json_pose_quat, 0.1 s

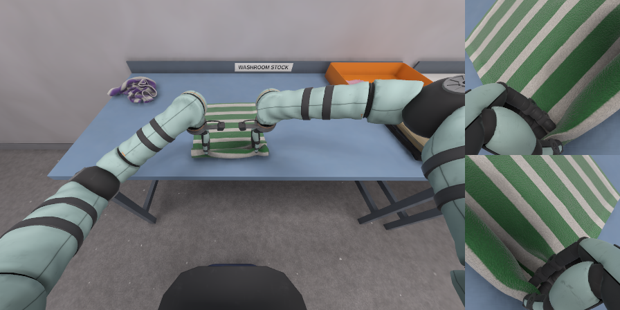R 559 -87 835, -38 -2 -92, 92 6 -38, 7, tips 13 29 104, 18 48 105, 3 49 105. L 548 96 836, -38 -3 -92, -92 -6 38, 10, tips 13 -28 105, 18 -50 106, 4 -50 105. Base. Head 0 40. Camera 190 0 1280, 60 0 -80, 0 -100 0
{"right": {"position": [0.559, -0.087, 0.835], "rotation": [0.134, -0.669, -0.717, 0.142], "gripper": 0.007, "thumb": [0.013, 0.029, 0.104], "index": [0.018, 0.048, 0.105], "middle": [0.003, 0.049, 0.105]}, "left": {"position": [0.548, 0.096, 0.836], "rotation": [0.144, 0.716, -0.670, -0.131], "gripper": 0.010, "thumb": [0.013, -0.028, 0.105], "index": [0.018, -0.050, 0.106], "middle": [0.004, -0.050, 0.105]}, "base": [0.000, 0.000, 0.000], "head": [-0.001, 0.701]}

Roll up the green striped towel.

{"right": {"position": [0.561, -0.087, 0.835], "rotation": [0.174, -0.660, -0.706, 0.188], "gripper": 0.005, "thumb": [0.012, 0.030, 0.105], "index": [0.018, 0.047, 0.105]}, "left": {"position": [0.551, 0.096, 0.836], "rotation": [0.188, 0.706, -0.660, -0.172], "gripper": 0.007, "thumb": [0.013, -0.029, 0.104], "index": [0.018, -0.049, 0.105], "middle": [0.004, -0.049, 0.105]}, "head": [-0.002, 0.701]}
